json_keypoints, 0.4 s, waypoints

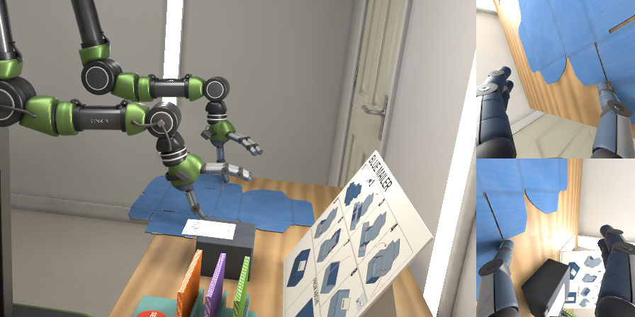R 619 -165 79, 86 7 -51, 51 4 86, 126, tips 0 -76 145, 12 75 146, -12 75 146. L 620 161 71, 61 -41 -68, -56 38 -74, 126, tips 0 76 145, 12 -75 146, -12 -75 146. Base. Camera 722 -1307 503, -7 96 -27, 99 10 9
{"right": {"points": [516.3, -173.6, 140.4, 582.0, -167.9, 16.4, 656.3, -161.9, 142.1], "thumb": [0.0, -76.4, 144.5], "index": [11.5, 74.7, 145.9], "middle": [-11.5, 74.7, 145.9]}, "left": {"points": [546.8, 210.8, 152.2, 578.8, 188.9, 17.2, 660.6, 133.2, 124.7], "thumb": [0.0, 76.1, 144.8], "index": [11.5, -74.8, 145.9], "middle": [-11.5, -74.8, 145.9]}, "base": [0.0, 0.0, 0.000]}

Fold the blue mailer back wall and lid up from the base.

{"right": {"points": [518.0, -173.1, 153.4, 584.1, -167.0, 29.5, 657.9, -160.5, 155.4], "thumb": [0.0, -71.1, 147.1], "index": [11.5, 70.7, 147.9], "middle": [-11.5, 70.7, 147.9]}, "left": {"points": [550.1, 210.4, 167.2, 582.4, 188.3, 32.2, 664.6, 133.7, 139.9], "thumb": [0.0, 76.2, 145.3], "index": [11.5, -74.8, 146.0], "middle": [-11.5, -74.8, 146.0]}, "base": [-0.3, 0.0, 0.000]}
